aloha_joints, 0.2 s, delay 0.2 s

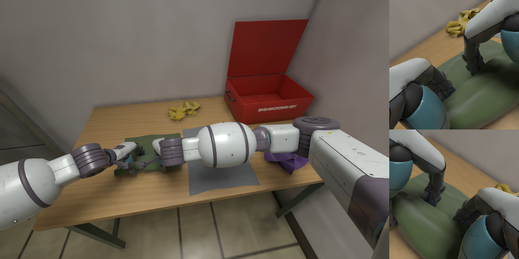R joints 88 34 -91 119 23 -75 85, 622 54 826, 5 12 -99, 99 15 7, 90, tips 22 6 154, 30 118 155, 6 115 155. L joints 77 60 -76 122 33 -55 61, 629 162 824, 2 -11 -99, -97 25 -5, 73, tips 24 -19 153, 29 -115 156, 6 -111 154. Torso joints 461. Base. Head -12 45. Camera 205 -17 1422, 69 -15 -71, -21 -98 0
[1.345, 1.042, -1.334, 2.135, 0.583, -0.952, 1.058, 0.62, 0.024, -0.019, 0.153, 0.029, -0.115, 0.156, 0.006, -0.111, 0.154, 1.533, 0.589, -1.581, 2.076, 0.395, -1.303, 1.492, 0.76, 0.022, 0.006, 0.154, 0.030, 0.118, 0.155, 0.006, 0.115, 0.155, 0.461, 0.000, 0.000, 0.000, -0.211, 0.786]

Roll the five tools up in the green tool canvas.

[1.342, 1.043, -1.335, 2.135, 0.576, -0.946, 1.058, 0.76, 0.021, 0.000, 0.153, 0.030, -0.110, 0.154, 0.005, -0.111, 0.155, 1.533, 0.589, -1.581, 2.074, 0.396, -1.303, 1.490, 0.63, 0.021, 0.009, 0.154, 0.030, 0.116, 0.155, 0.006, 0.111, 0.155, 0.461, 0.000, 0.000, 0.000, -0.212, 0.786]
